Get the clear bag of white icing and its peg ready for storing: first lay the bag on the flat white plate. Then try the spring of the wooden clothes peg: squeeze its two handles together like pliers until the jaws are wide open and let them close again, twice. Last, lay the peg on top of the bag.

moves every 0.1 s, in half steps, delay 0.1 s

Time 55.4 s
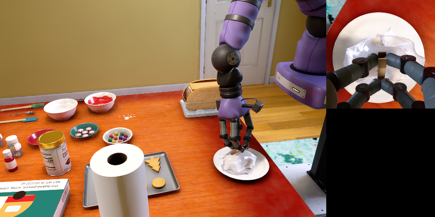C527 R553613410516597481427499431005t518491646i518513646m482506648r482495647e579486455

R500490494516476520500
R502492496519476521500
R502494496518474522500
R500494494515472522500
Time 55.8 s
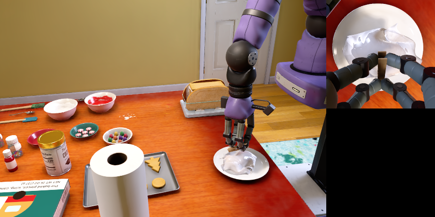C527 R552611409503600496442498419005t518491646i518513646m482506648r482495647e588484446

R502494496513472520500
R503498497510472520500
R503502497506470519500
R503502497503470519500
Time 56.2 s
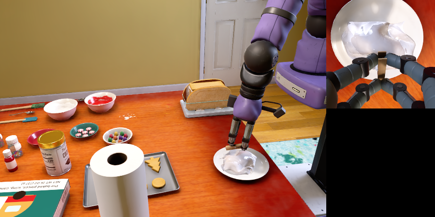C527 R552609408487599503462498408005t518491646i518513646m482506648r482495647e598482439

R506504497503470519500
R506504497503468519500
R503504497502468520500
R503504497502468520500
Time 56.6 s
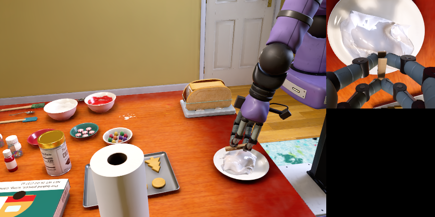C527 R552610408472596501486496401005t518491646i518513646m482506648r482495647e606481435

R506504497503468519500
R504504499502470517500
R501504499502470517500
R501506499502470517500
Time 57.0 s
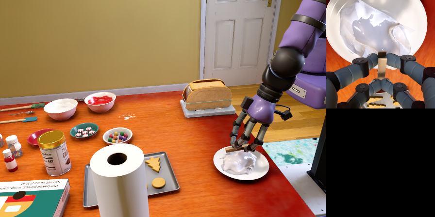C527 R553610407460591494511498401005t518491646i518513646m482506648r482495647e615481429

R504508499499470514500
R506508500498470513500
R504508502497472511500
R503508500495472510500
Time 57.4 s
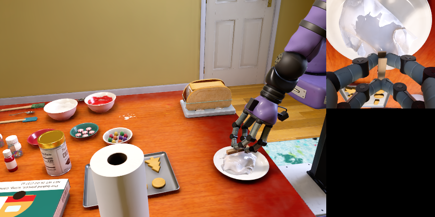C527 R554611406453587483534500406005t518491646i518513646m482506648r482495647e624485423

R501510501495474510500
R503510500497476508500
R503510500497480506500
R500512503498486504500
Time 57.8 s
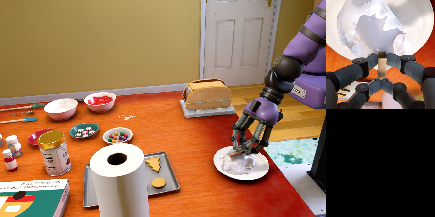C527 R554612406452583471551500414005t518491646i518513646m482506648r482495647e627490419

R500516500500490503500
R501516499
R499514501
hold
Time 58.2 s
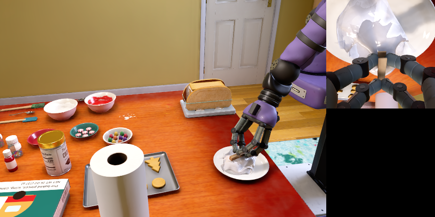C527 R554615406453582468556500417005t518491646i518513646m482506648r482495647e626493416

hold
Rm500489495r500511495
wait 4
Rt500502499i500495498m500493497r500506497
Rt500489500i500507500m500509499r500490499
Rt500479501i500520501m500525500r500474500
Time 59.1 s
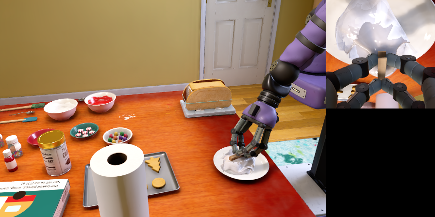C527 R554616406453582468556500417006t518490647i518513646m482506647r482494647e626494416

Rt500475500i500523501m500529500r500471500
Ri500517500
Ri500510499m500511499
Ri500503499
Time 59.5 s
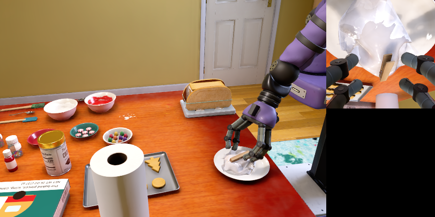C527 R554616406453582468556500417053t518465647i518534647m482533647r482466647e626494416

Ri500501500
hold
R500500500
R500496500
R500492500
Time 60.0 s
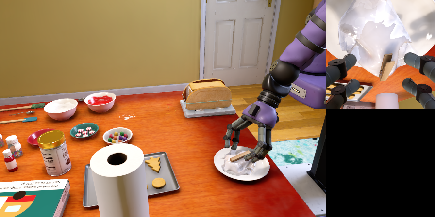C527 R554615406453582468556500417056t518464647i518536647m482536647r482464647e626494416

R503484500
R506472503
R508462506
R510458507
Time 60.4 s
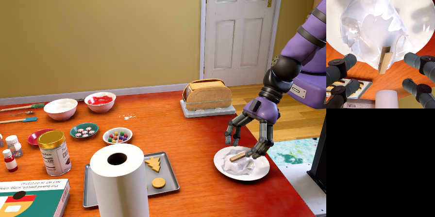C527 R554611406453582468556500417056t518464647i518536647m482536647r482464647e627489419

R518450513
R530440521
R534438523
R534444523
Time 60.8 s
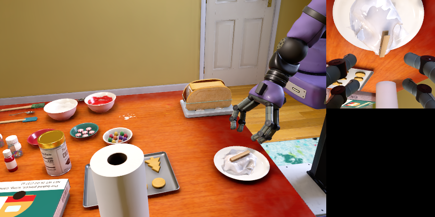C527 R559599409453582468556500417056t518464647i518536647m482536647r482464647e631477429

R528458518
R521472514
R511486509
hold
